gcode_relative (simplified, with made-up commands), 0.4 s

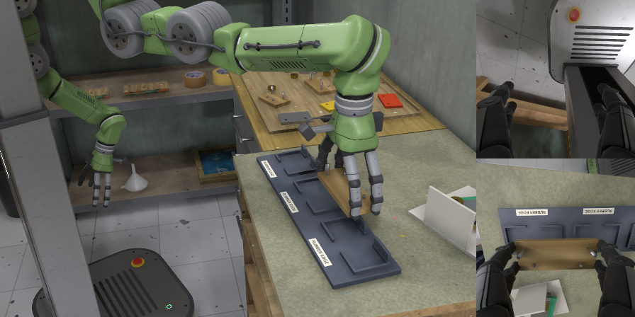R 293 -723 966, 0 2 -100, 30 95 2, 124, tips 18 -68 148, 18 72 147, -18 72 147, -18 -68 147. L 59 188 552, -42 0 -91, 0 -100 0, 126, tips 18 74 147, 18 -74 147, -18 -74 147, -18 74 147. Base. Camera -245 -1261 1465, 44 74 -50, 84 -54 -5

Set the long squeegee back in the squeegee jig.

T1 G91 G1 X-21.1 Y-44.5 Z-1.8 A-0.1 B0.0 C-0.2 S109.7
